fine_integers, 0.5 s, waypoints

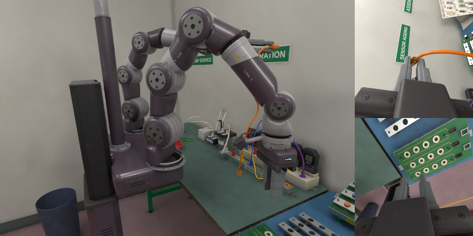R 263 -437 206, 0 1 -100, -29 -96 -1, 23. L 412 -261 575, 50 -85 -13, -15 6 -99, 13. Base. Camera -149 -772 533, 39 88 -25, 91 -42 -5
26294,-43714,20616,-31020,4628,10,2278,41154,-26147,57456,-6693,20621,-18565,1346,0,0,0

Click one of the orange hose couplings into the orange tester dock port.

26301,-43756,20595,-31018,4630,19,2278,41151,-26173,57458,-6698,20627,-18561,14,-5,-11,1
